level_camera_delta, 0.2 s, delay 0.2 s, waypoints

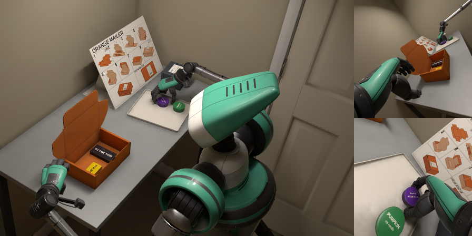R 95 1340 1732, -1 100 -1, -100 -1 1, 63, tips 15 7 124, 23 85 125, 6 85 125, -10 40 66, -21 39 59. L -242 1193 1064, 1 82 58, -1 58 -82, 57, tips 14 -11 124, 21 -83 125, 4 -83 125, -12 -84 121, -27 -86 109. Base. Camera 2158, 8 64 77, 99 -12 0

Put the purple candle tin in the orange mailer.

R500500500500502500484t500507500i500491500m500491500r500500501l500500500 L499501500t500500500i500499500m499500500l500500500 B500500500
